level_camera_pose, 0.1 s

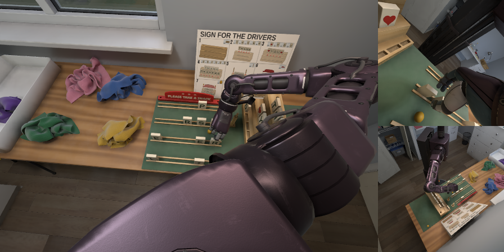R 115 553 244, -15 99 7, -22 3 -98, 26, tips 13 20 104, 19 59 105, 6 59 105, -8 34 55, -18 33 50. Base. Head -32 64. Camera 656, 0 90 44, 100 0 0
R529638311485599507478503402026t500500500i500500500m500500500r500500500l500500500 B500500500 E500500

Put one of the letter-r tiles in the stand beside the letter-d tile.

R528641307485598508490507401026t500501500l500500499
